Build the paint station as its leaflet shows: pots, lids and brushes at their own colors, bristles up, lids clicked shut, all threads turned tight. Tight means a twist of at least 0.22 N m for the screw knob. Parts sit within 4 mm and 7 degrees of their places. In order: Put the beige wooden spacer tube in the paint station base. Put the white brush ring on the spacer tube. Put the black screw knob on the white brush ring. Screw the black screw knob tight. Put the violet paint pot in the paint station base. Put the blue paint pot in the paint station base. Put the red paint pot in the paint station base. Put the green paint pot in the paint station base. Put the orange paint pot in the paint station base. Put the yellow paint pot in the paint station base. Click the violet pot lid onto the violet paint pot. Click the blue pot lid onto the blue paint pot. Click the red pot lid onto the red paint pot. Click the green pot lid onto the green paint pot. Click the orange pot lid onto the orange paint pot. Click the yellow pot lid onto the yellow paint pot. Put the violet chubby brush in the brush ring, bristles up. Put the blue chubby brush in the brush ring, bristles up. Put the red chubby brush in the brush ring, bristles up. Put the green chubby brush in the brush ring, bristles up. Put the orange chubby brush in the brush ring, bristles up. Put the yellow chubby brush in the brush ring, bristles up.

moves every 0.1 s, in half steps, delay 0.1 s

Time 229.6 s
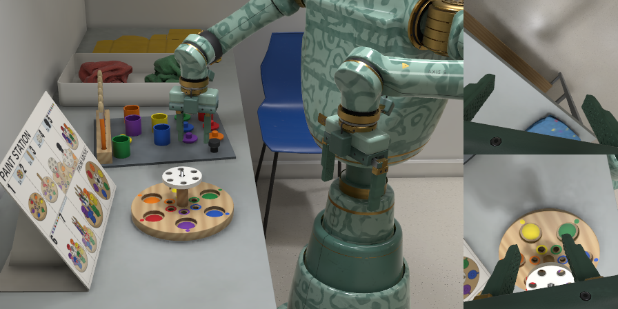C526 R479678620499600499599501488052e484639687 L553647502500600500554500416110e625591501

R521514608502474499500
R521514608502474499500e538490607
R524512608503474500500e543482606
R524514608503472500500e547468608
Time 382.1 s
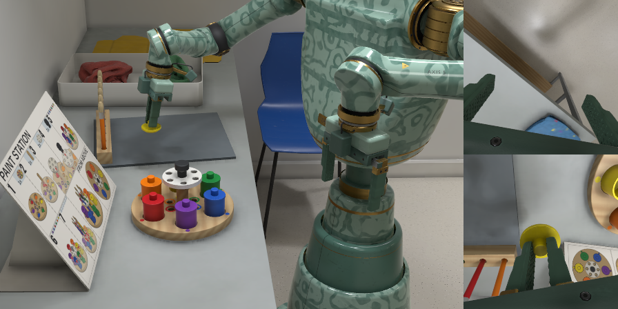C526 R451677639484598493542500409016e491639708 L553647502500600499554500416110e625591501

R558482411500498500500e483506430
R556488410e485508426
R556496413e492510425
R547522424e508522435
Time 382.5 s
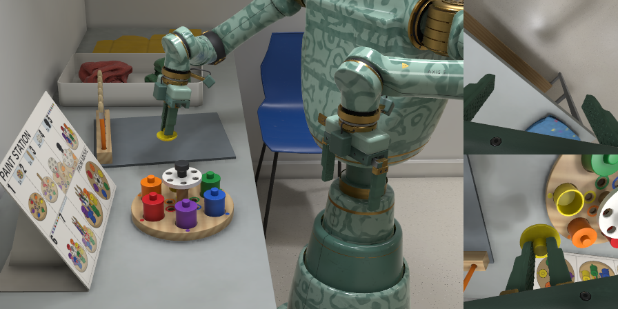C526 R463675620483598493543501410016e487641694 L553647502500600499554500416110e625591501

R537546443499498498500e524532450
R521562468
R509560488
R503540500
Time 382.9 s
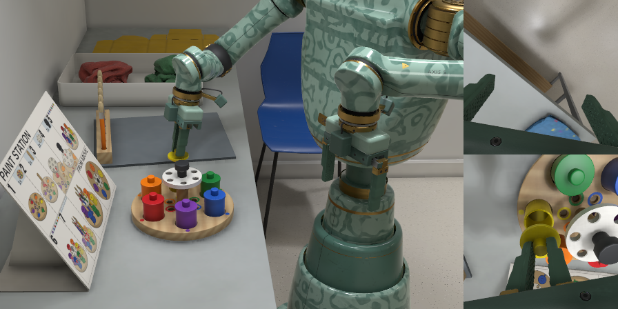C526 R469684610484599493544500410016e490647683 L553647502500600499554500416110e625591501

hold
hold
hold
R500514503501500502500
